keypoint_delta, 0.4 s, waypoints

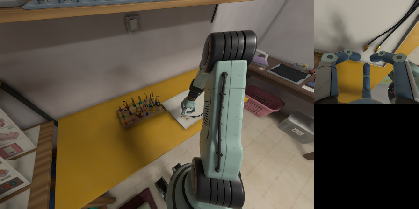R 212 648 485, -10 99 -4, 34 0 -94, 23, tips 0 -24 133, 15 8 133, -15 8 132. Base. Head -34 49. Camera 713, 0 75 66, 100 0 0

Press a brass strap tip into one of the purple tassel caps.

R500500500503500492497500508t500506500i498499499m502499500 B500500500 E500500
